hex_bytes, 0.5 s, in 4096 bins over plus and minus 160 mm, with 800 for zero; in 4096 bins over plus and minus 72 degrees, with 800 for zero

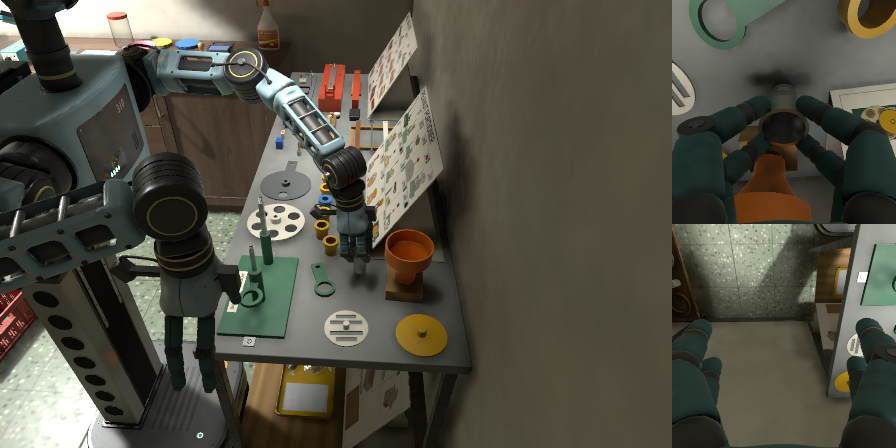R -162 484 359, 0 100 0, 6 0 100, 112, tips 19 -66 131, 19 66 131, -19 66 131, -19 -66 131. L 55 698 740, 17 98 -4, 21 0 98, 18, tips 19 17 129, 19 -18 130, -19 -18 130, -19 18 130. Base. Camera 1631, 0 64 77, 100 0 0

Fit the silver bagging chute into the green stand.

800800800800800800000800800800800800800800800800800800800AD74A64BC871800AB1F85800800800800800800800800800800800800800800800
